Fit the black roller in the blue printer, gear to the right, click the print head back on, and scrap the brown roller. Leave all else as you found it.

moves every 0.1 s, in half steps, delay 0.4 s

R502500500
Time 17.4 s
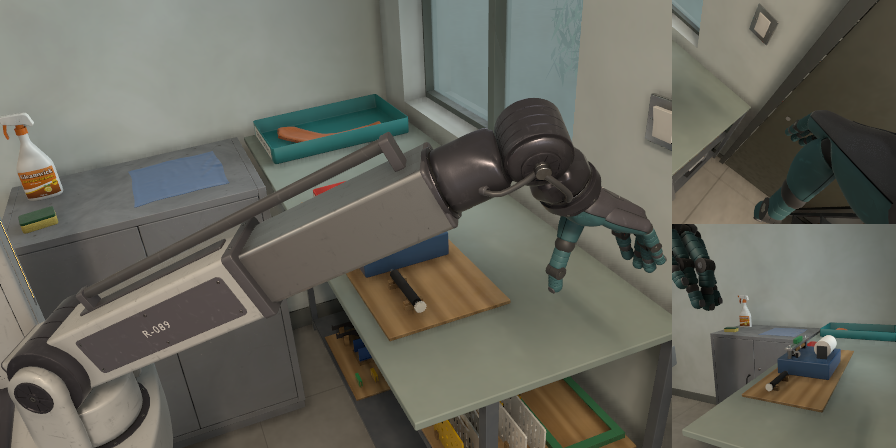C530 R569615410501600500593499536093t515490622i521603619m504605623r487605619l472601598e522577401

hold
Ri501500500r500493502l500498501
Ri502500500m501500500r500464501l501481507
Rm502500500r501442485l504457503
Rm502500500r503440464l509440482
Ri501500500r504462462l509452467
Rr503485473
Rr501498490l502495487
R500500502r500499495l502499494
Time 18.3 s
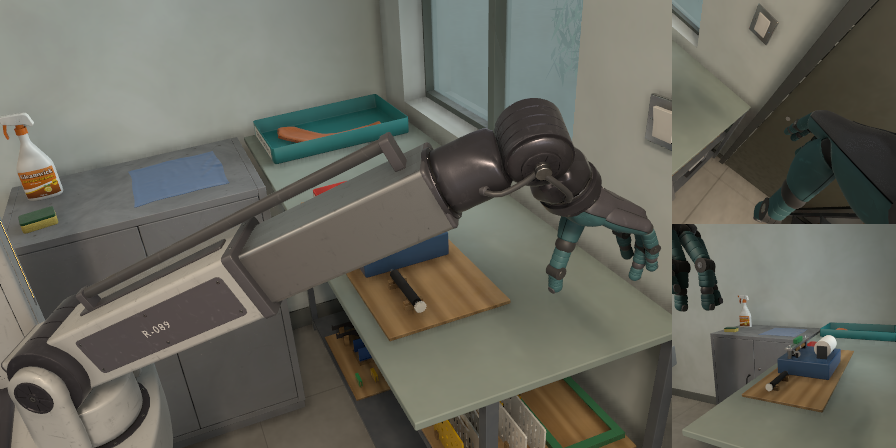C530 R569615410501600500593499536093t515490622i523603619m505605623r487570620l473581605e522577401

R497500508t500504500i500497501m500496500r500499497l501499497
R494502517t500507500i500494502m500493500
R487502534t500510500i500491503m500490500r500499498
R476504556t500511500i500492502m500489500
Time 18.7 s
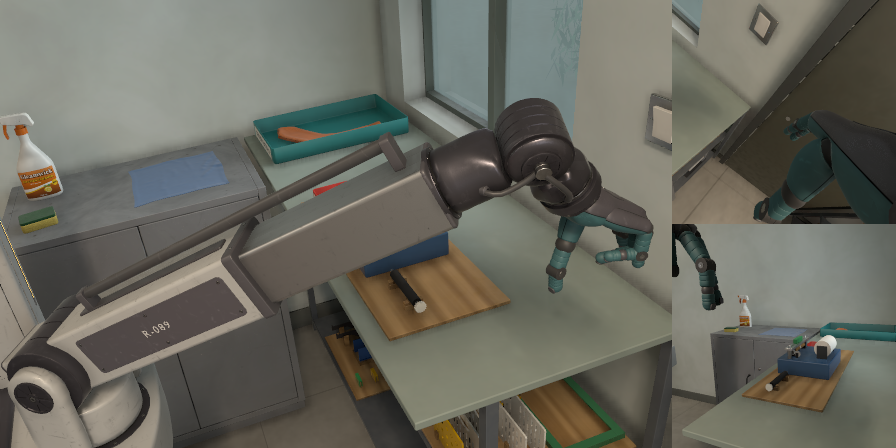C530 R569615410501600500593499536093t515490622i524603619m506605623r491532581l481533574e522577401

R466504575t500511500i500491502m500489500r500500499
R460506588t500511500i500491501m500489500
R457506597500502500500t500510500i500490501m500489500
R455508597t500507500i500489500m500489500
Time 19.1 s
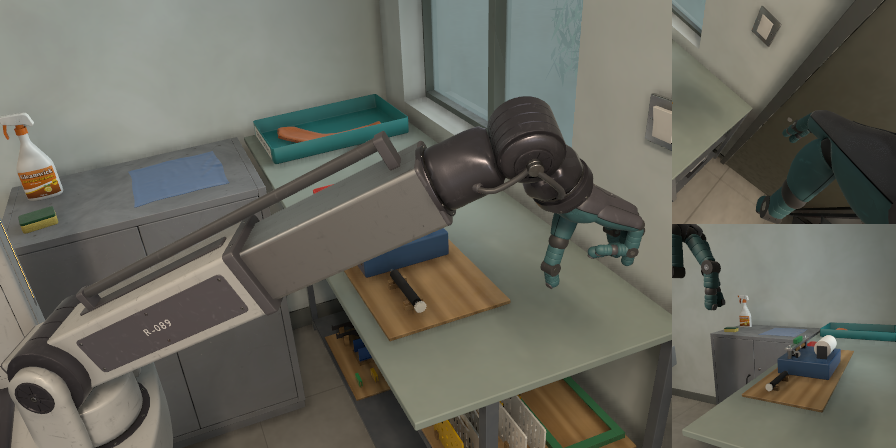C530 R567616414501600500593499536086t515497622i524597621m506598623r491531579l481532571e520578405

R455506597t500506500i500489500m500489500
R457506597t500505500i500490500m500495500
R457506597500500502500t500506500i500495500m500495500
R457508597t500507500i500496500m500496500
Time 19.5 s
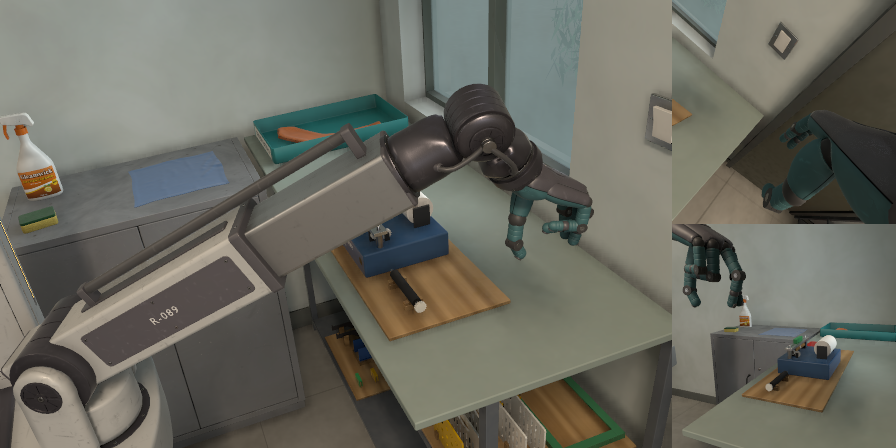C530 R558617433501600499594499535059t515510622i524586623m506584623r491531578l481532571e511579421

R457508597t500497500m500498500
R457506597t501514496i499488498m500490497r500499497l501500498
R457506597502502502500t500501500i500499500m500499500r500500499l501500500
R455506595t500503500i500499500m500499500
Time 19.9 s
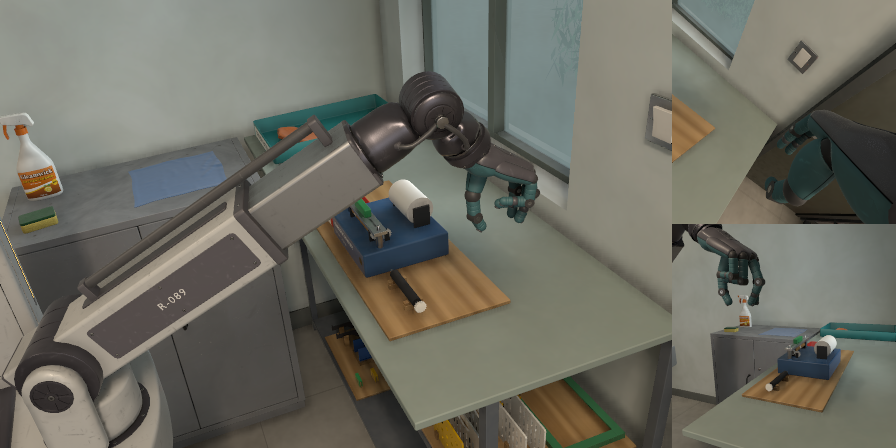C530 R548618454501600499594499534041t515518622i524574623m506575623r491531578l481532571e501581439

R455506595i500505501m500504501r500500501
R457506597i500503500
R457508597
R457508595500500500500
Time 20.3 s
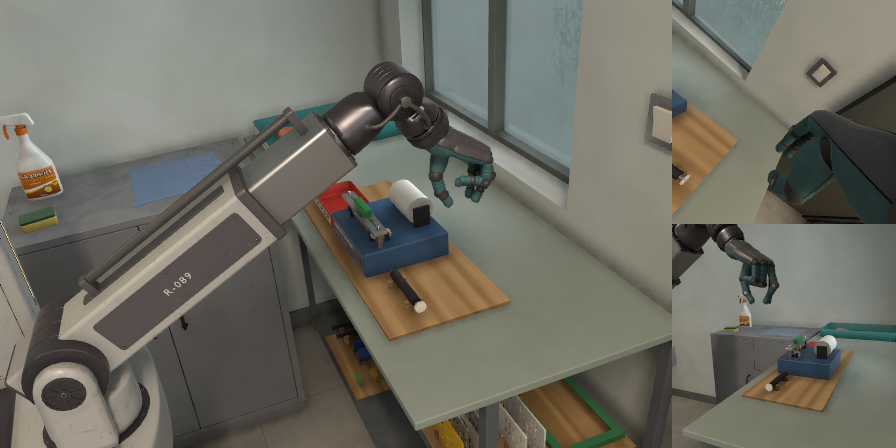C530 R538620475501600499594500533025t516526621i523566622m506567622r491531577l482532569e492583457

R457506595
R459506595
R459508595502502502500
R457508595
